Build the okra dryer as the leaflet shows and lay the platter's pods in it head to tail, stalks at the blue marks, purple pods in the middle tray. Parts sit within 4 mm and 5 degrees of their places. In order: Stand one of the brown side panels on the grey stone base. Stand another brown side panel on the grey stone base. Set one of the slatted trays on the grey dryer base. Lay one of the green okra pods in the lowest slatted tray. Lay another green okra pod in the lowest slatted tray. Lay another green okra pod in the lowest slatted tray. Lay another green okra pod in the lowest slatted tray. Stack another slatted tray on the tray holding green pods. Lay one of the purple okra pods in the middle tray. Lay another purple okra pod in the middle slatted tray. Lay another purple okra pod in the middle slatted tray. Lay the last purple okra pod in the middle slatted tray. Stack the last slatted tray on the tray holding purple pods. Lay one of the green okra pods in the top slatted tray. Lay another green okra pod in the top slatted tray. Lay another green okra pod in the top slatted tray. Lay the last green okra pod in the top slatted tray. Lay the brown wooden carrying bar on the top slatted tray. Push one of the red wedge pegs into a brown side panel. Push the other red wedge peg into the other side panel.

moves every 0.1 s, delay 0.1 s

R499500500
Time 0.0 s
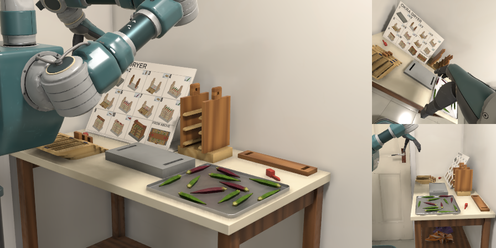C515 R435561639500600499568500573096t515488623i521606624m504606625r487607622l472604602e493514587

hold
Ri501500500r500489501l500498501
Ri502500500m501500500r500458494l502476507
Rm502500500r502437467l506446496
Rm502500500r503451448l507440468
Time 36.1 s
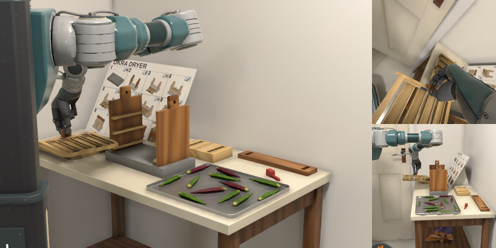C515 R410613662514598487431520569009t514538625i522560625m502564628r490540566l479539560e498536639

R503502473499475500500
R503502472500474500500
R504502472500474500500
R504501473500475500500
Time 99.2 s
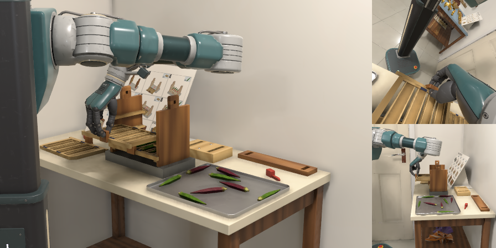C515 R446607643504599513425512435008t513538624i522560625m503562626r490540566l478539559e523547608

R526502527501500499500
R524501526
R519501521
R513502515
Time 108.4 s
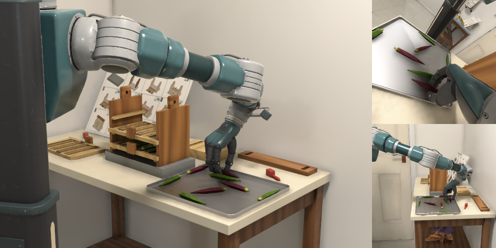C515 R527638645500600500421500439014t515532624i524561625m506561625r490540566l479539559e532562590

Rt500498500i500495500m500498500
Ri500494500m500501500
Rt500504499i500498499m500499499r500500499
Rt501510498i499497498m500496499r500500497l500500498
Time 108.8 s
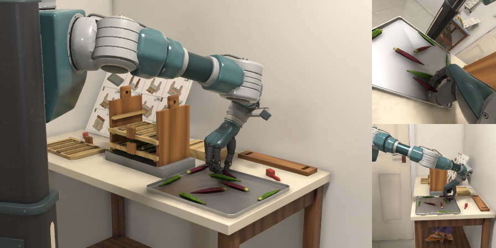C515 R526637645499600500421499439014t515530624i524559626m506560625r490540566l479539559e532562590

Rt501509498i499497498m500496499
Rt500506499r500500497l501500497
Rr500500497
Rm500496498r500500497l501501498
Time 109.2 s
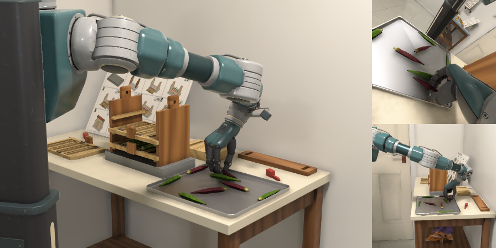C515 R527638645500600500421500439011t515534624i524559625m506559625r490540563l479539556e532562590

Rr500500497l500500498
R499495499
R499479499500501500500r500501498l500500498e507487495
R495458501502506500500
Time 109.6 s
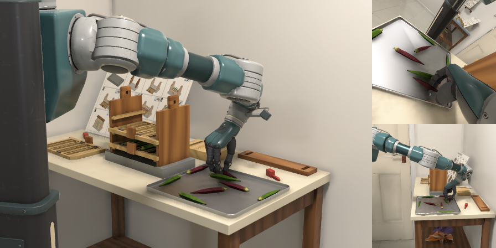C515 R527636645500600500421500439011t515533624i524559625m507559625r491540560l479540554e534560589

R490441502503512499500t501507498r499501498l500501499
R485435503504517498500r499501499l500501499
R482434505505521498500
R479435506505524498500r500501499e513476478
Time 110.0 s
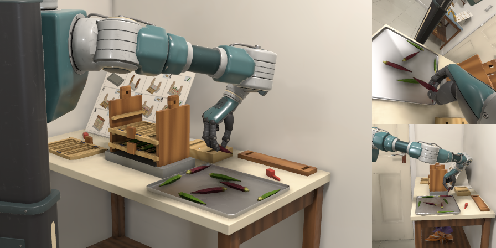C515 R523613647503600505411504455011t515533624i524559625m507559625r490541558l479541552e541550579

R475436508506526497500e511475480
R469438509507528495500
R463442510507529494500
R456452513507530492500
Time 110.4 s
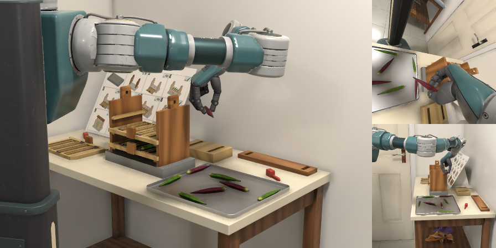C515 R512587651512599511401513492011t515533624i524559625m507559625r490542557l479541552e544541573

R449465517507531490500
R445484521506532488500
R445504524505532488500
R454525522504530488500
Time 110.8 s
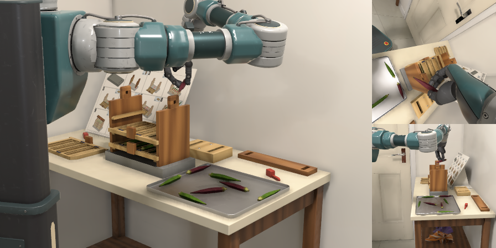C515 R492575659533594510411527537011t515533624i524559625m507559625r490542557l479541552e540536584

R469542517503529488500
R485554511502525490500e483514526
R495560505501519492500e487519517
R501554500500513495500e492519509
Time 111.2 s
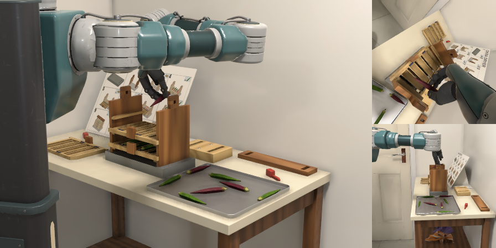C515 R482592666549587498436538567011t515533624i524559625m507559625r490542557l479541552e532541597

R502542497
R502524497500502499500
R501510498
hold
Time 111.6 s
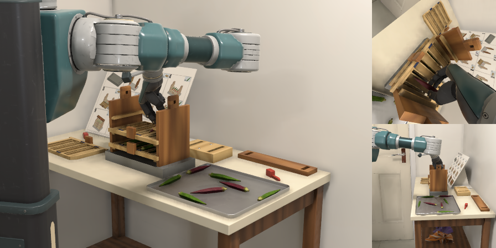C515 R483607665551585493444540572011t515533624i524559625m507559625r490542557l479541552e532546597

hold
hold
R499505498500500499500
R499509498
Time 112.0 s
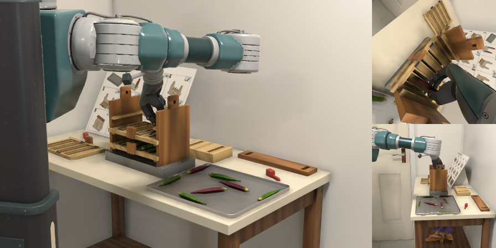C515 R483608665552585493444540572011t515533624i524559625m507559625r490542557l479541552e532546597

R499508498t499507498i500498500
R499504499
R499502498
hold
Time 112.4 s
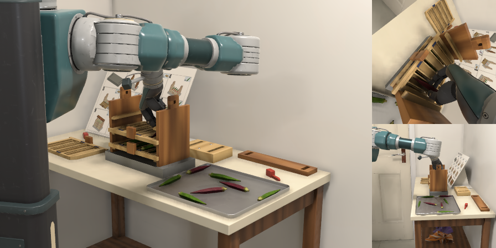C515 R483610665552585493444540572011t515533624i524559626m507559625r490542557l479541552e531547597

R499500499
hold
Rt500506498m499497499
Rt500502500i500499500m500499500
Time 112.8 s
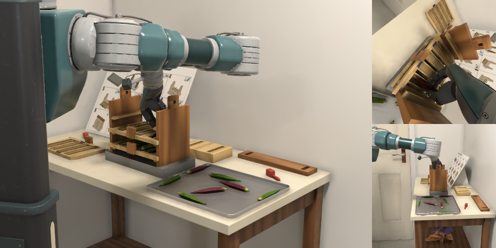C515 R483610665552585493444540572011t514533624i524558626m507559625r490542557l479541552e532547597

Rt500499500i500501500m500501500
Rt500499500i500502500m500501500
Rt500499500i500503500m500502500
Rt500498500i500504500m500503500
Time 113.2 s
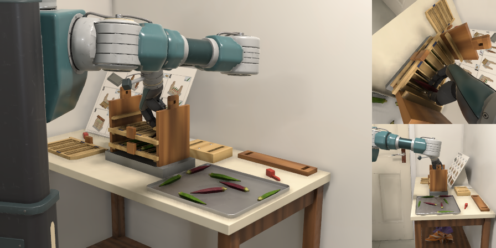C515 R483610665552585493444540572014t514531625i524559625m506561625r490542557l479541552e532547597

Rt500497500i500506501m500504500
Rt500498500i500506501m500502500
Ri501506501
Ri501506501
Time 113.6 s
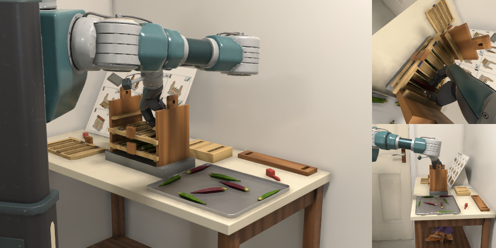C515 R483610664552585493444540572019t514529625i523561625m506564625r490542557l479541552e532547597

Ri501506501
hold
Ri501506501
hold
Ri501507502
R499499500499499500500
R500493501497499502500
R502489504494498505500
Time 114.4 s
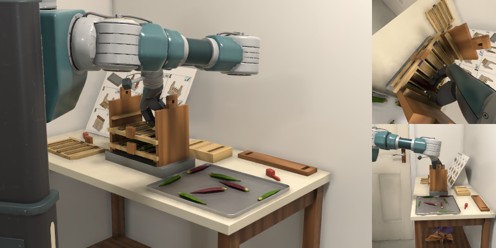C515 R483610665552585492443541571020t514528625i524564626m506564625r490542557l479541552e531547597

R504492506490497508500r500500501l500500501
R505497507488497510500t501500500i499498499m500501500r500499504l500499504
R506500507487497511500i499496499l500499503
R506503507488496510500l500500503
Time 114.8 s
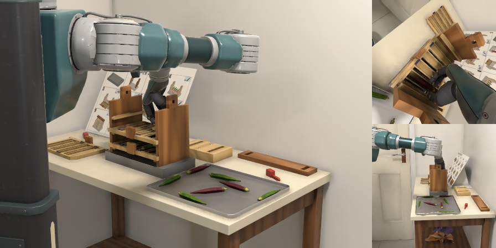C515 R485608667543589483437543564023t514528625i524568626m506564625r490542559l478541554e531546598

R503507505492497508500r500500502l500500503
R501511502495498504500r500500502l500500502
R500508500498500502500r500500502l500500502
Rr500500502
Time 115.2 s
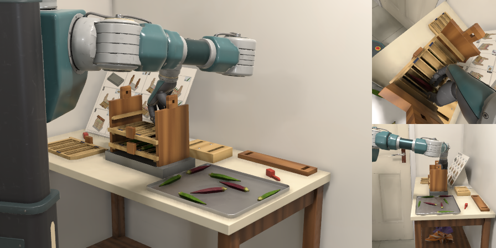C515 R486610669534590473429543556021t515528625i524565626m506565625r490541562l478540558e529548600

Rr500500502
Rl501499501
Rt500504500i500497500m500499501r500499502
Rt500506500i500495500m500496501
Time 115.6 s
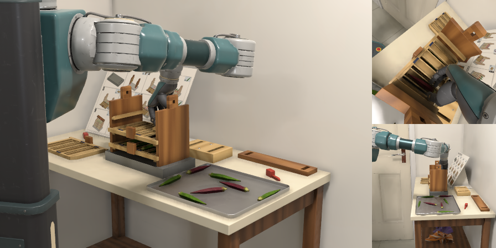C515 R486611669533590473429543556019t515529625i524564626m506563625r490541565l479539559e529549600

Rt500506500i500494500
R500499499t500506500i500494500m500495500
Rt500505500i500498500m500495500
Rt500505500i500500499m500495500
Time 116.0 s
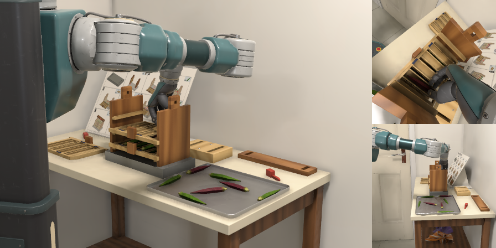C515 R486611669533590473429543556006t515537625i524559626m506557625r490540566l479539559e529549600

Rt500506500m500495500
Rt500502499i500497499m500499499
R499499499500502499500t500503498i499495499m500499499r500500498l500500499
R500499498500504499500m500500499r500500497l500500498
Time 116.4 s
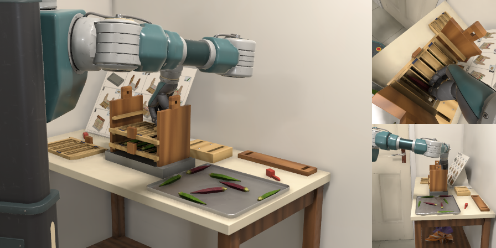C515 R486611669533590473430543557000t515542624i524559626m506553625r490540566l479539559e529549600

R501499497500506500500r500500497l500500497
R502499497500506500500r500500497
Rr500501498l500501498
R499499499500501500500t500501501i501498501m500497501r500500503l500500503
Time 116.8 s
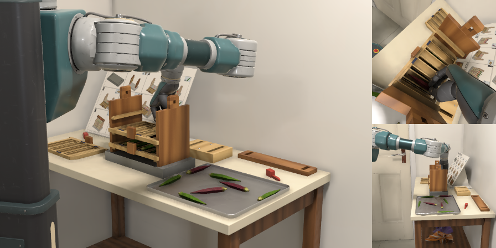C515 R487611668531590470434543561000t515542623i523555624m506553624r490540562l478539556e530549599

Rr500500504
Ri500496501
Rt500499500i499500500m500500499
Rt500497500i500503500m500503500
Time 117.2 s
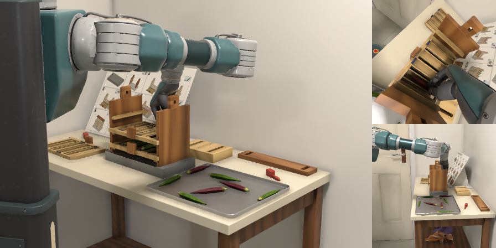C515 R487611668531590470434543562000t515542624i524553626m506552626r490540566l478539559e530549599

R499498499t500492500i500508499m500509500
Rt500489500i501508499m500512500
Ri500511500
Ri500507500m500505500
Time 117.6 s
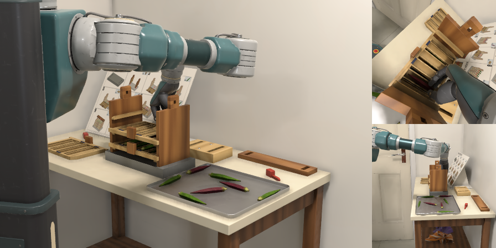C515 R487610668531590470434543562015t515531624i524560626m506563625r490540566l478539560e530548599

Rt500498500
Rt500499500i500502499
hold
hold
R499501498501502500500
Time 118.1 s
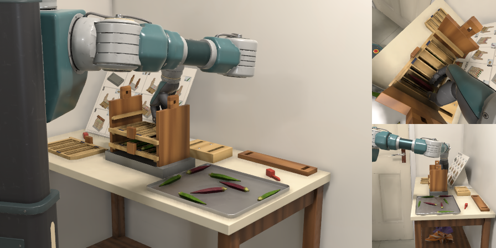C515 R487610668531590470434543562020t515529624i523564625m506565625r490540566l478539560e530548599

R500502497501503500500
R500502497500502500500
hold
Ri501501501
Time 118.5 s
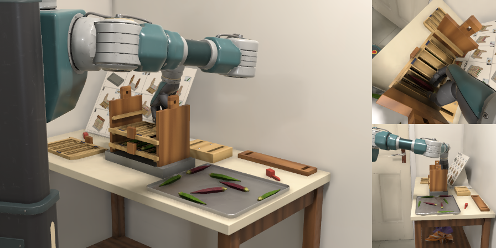C515 R487611668530591470436542564019t515529624i523563625m506564625r490540566l478539560e530549599

hold
Rt500503500i501500501m500498500
Rt500505500i500497500m500495500
R500500498t500505500i500496500
R500499499t500505500i500496500m500495500
Rt500505500i500496500m500495500
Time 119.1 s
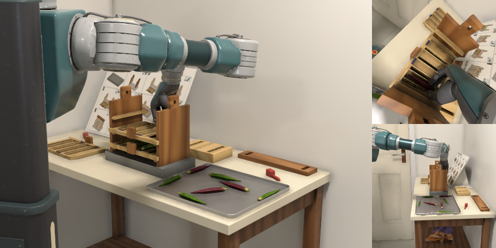C515 R488611667530590470436543563010t515534624i524559625m506560625r490540566l478539560e530549598

Rt500505500i500496500m500495500
R498499499t500505500i500496500m500495500
Rt500505500i500496500m500495500
R498499499i500496500
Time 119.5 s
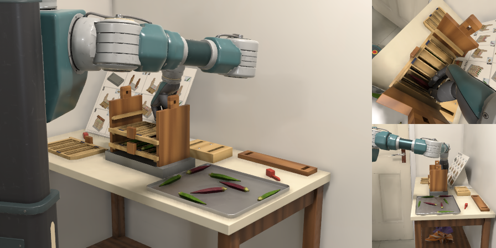C515 R488611667530590470436543564000t515540625i524554625m506553625r490540566l478539560e530549598

R497499499500499500500t500504499i499499500m500498499e499497502
R496499499500498500500t500505498i499498499m500498499r500500498l501500498
R496499500t500505498r500500497
R497499500500499500500r500500497l501500497
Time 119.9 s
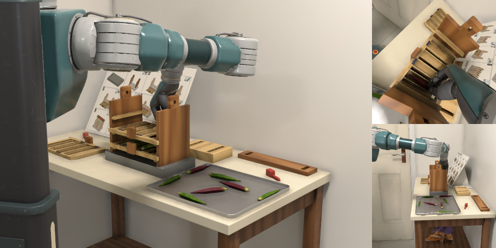C515 R487611667531590470435543562000t515543624i523553625m507552625r490540565l479539558e530548599

Rr500500497
R499499499r500501498l500501498
hold
Rt500504499
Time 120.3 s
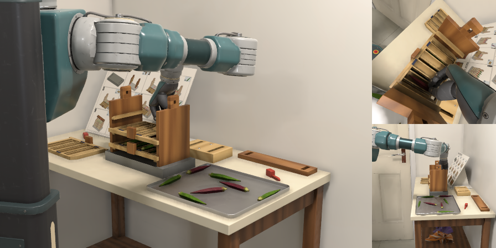C515 R487610667531590470434543562000t515543624i523552625m507552625r490541561l479540555e530548599

Rt500500499i500502500m500501499r500500501l500500501
Rt500492500i501508500m500508500r500500502l500499502
Rt500487500i501509500m500512500l500499504
Rt500488501i500510501m500511501r500500502
Rr500500502
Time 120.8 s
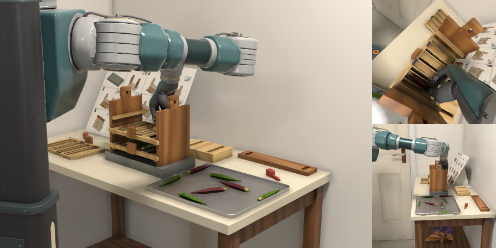C515 R487610667531590470434543562012t515533624i524560625m507561625r490541563l479539558e530548599

Rr500500502
Ri500501500
hold
Ri500501500
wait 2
R496483500
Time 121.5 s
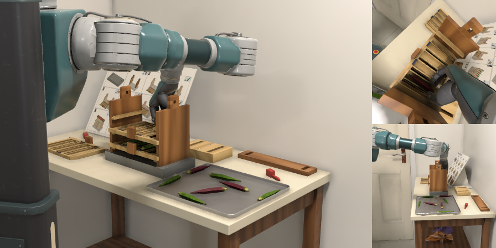C515 R487610667531590470434543562021t515529625i523564625m507565626r490541565l478539560e530548599

R492466499501500501500
R481454491504501504500
R474454480507501506500
R478459468508501508500e519488474
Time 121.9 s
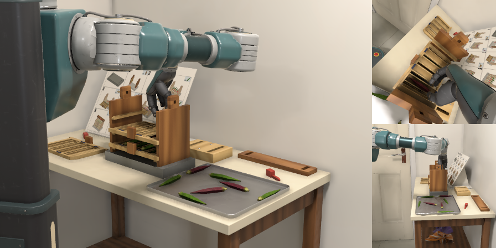C515 R481597666527593473433538564021t515529625i523565626m507565626r490541565l479539560e532543597

R490467459509501509500e526490459
R509477449509501510500
R526484445508501509500
R539499450507501508500
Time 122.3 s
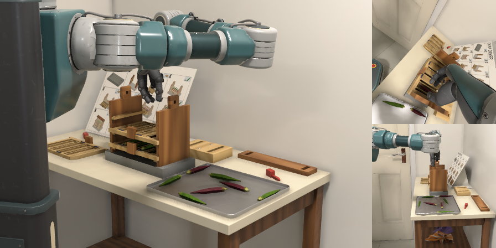C515 R480584648515598486430520569021t515529625i523565626m507565626r490541565l479539560e544540573

R545515460505501506500
R547533476504501505500
R544546491503501504500
R535554507503501503500
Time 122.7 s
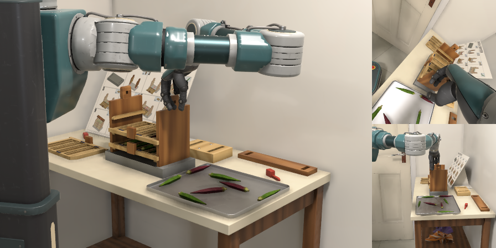C515 R498593634506600494430508571021t515529625i523565626m507565626r490541565l479539560e548540548

R525557520503501503500
R514557530503501503500e498517524
R507554533503501502500e496519531
R502543526503501501500
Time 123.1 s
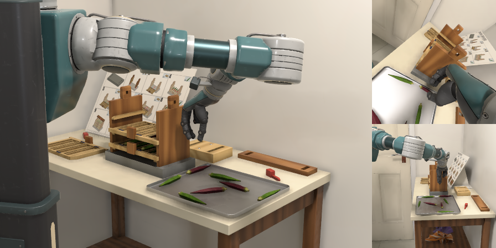C515 R507613642501600497431503572021t515529625i523565626m507565626r490541565l479539560e548545552

R500532516
R500517507
R499506502
hold
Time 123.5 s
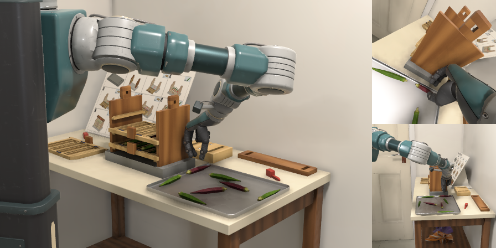C515 R509628650500600500431500573021t515529625i523565626m507565626r490541565l479539560e546551561

hold
hold
hold
R498498500
hold
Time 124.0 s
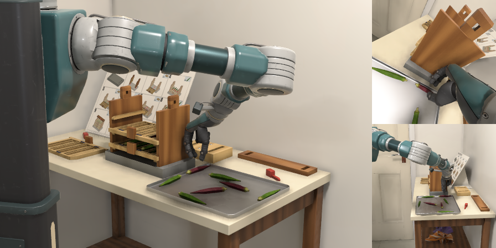C515 R508628650500600500431500573021t515529625i523565626m507565626r490541565l479539560e546551561

hold
hold
R498509500500499500500
R498519500500498500500
R498521500500498500500
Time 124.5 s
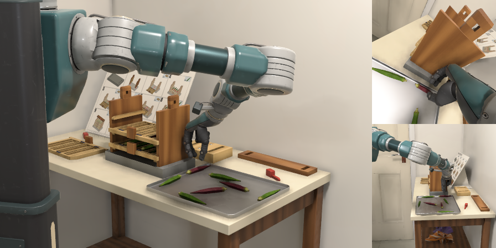C515 R508630650500600500431500572021t515529625i523565626m507565626r490541565l479539560e545553562

R499516500
R499508498
R500504496500500500500
R501501497
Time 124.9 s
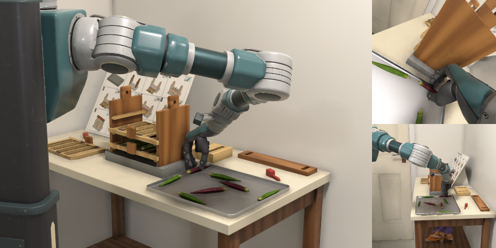C515 R508636650500600500430500571020t515529625i523565626m506563625r490541565l479539560e545554563

R502500497
R502501496i500499500m500502500
R502502496m500501500
R502505496i500496499
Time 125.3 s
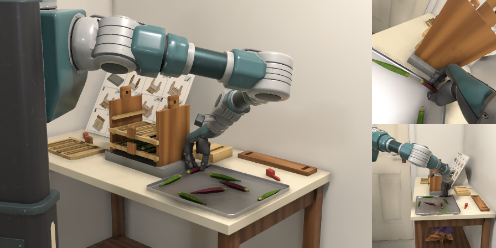C515 R509636649500600500430499571023t515529625i524568626m507565626r490541565l479539560e545554562

R503508495i500495499m500499500
R503508494
R504509494i499493499
Ri499491498
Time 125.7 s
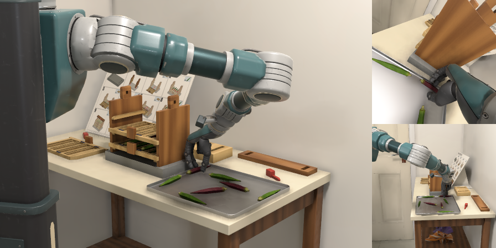C515 R510636649499600502430498571023t515529625i524569626m507565626r490541565l479539560e545554561

Ri499490498
Ri499489498
Ri498489498
Ri498489498
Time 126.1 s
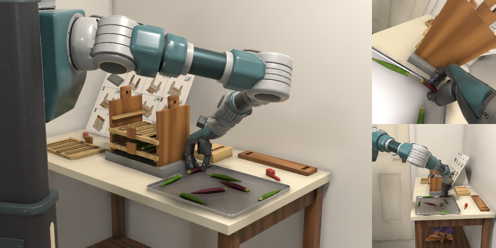C515 R510636649498600502430497571022t515529625i525568626m507565625r490541565l479539560e545555561

Ri498489497
Rt500502500i499492498m500498500
Rt500506500i500497499m500495500
Ri500499500
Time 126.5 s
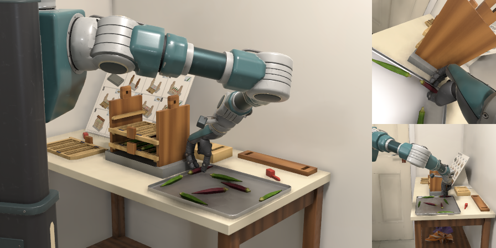C515 R510636649498600502430497571019t515530625i524566625m506562625r490541565l479539560e545555561

Rt500506500i499500500m500495500
Rt500505500i499500500m500495500
Rt500505500m500495500
R501508496t500503499i500498500m500499499
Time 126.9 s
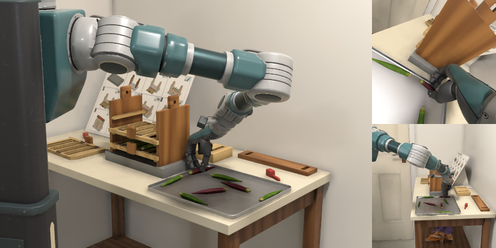C515 R510636648498600502430498571012t516536625i524569625m507558626r490541565l479539560e545555561

Rt500507497i500496500m499497498r500500498l500500498
Rr500500497l501500497
hold
Rr500500497l501501497
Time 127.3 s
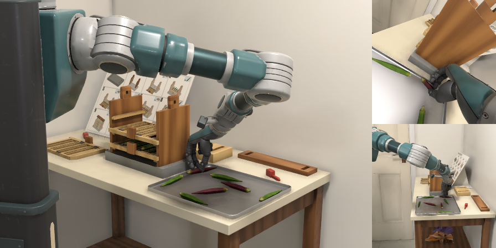C515 R510636648498600502430498571008t516540623i524569625m506557625r490541563l479539557e545555561

Ri499496499
Rr499500497l500500498
R501507496r499500497l500500498
R501495496r500501498
R501478496r500501498l500501498
